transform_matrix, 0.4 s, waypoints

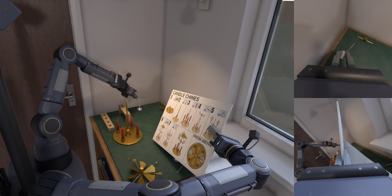R 646 -216 274, 18 98 1, 86 -16 -49, 3. L 599 449 136, 64 30 -71, 42 -91 0, 19. Base. Camera 133 -667 717, 40 80 -44, 90 -44 2
right matrix: 0.480 0.858 0.182 0.646 -0.095 -0.155 0.983 -0.216 0.872 -0.489 0.008 0.274; gripper: 0.003
left matrix: 0.642 0.416 0.644 0.599 0.293 -0.909 0.295 0.449 0.709 0.000 -0.705 0.136; gripper: 0.019
base: 0.000 0.000 0.000

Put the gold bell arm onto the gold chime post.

right matrix: 0.480 0.858 0.182 0.646 -0.107 -0.149 0.983 -0.216 0.871 -0.492 0.020 0.275; gripper: 0.000
left matrix: 0.473 0.747 0.467 0.480 0.529 -0.665 0.528 0.505 0.705 -0.003 -0.710 0.113; gripper: 0.009
